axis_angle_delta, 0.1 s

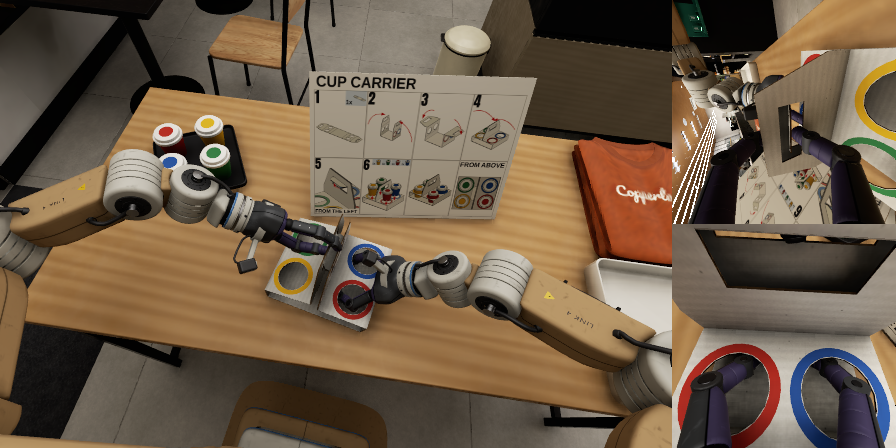R 428 -19 16, 9 72 -69, 99 -12 0, 47, tips 0 -32 146, 0 32 147. L 431 14 138, 6 -88 -46, 6 47 -88, 18, tips 0 17 146, 0 -18 147. Base. Camera 179 -38 678, 49 8 -87, 22 -97 3

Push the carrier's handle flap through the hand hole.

right position: -0.1 0.0 -1.0; rotation: -0.96 0.20 -0.21 0.8; gripper: 5.8; thumb: 0.0 -0.2 0.1; index: 0.0 0.8 0.2
left position: 0.1 -0.1 -0.2; rotation: -0.99 0.14 0.01 1.5; gripper: 2.4; thumb: 0.0 0.4 0.0; index: 0.0 -0.2 0.0
base: 0.0 0.0 0.0
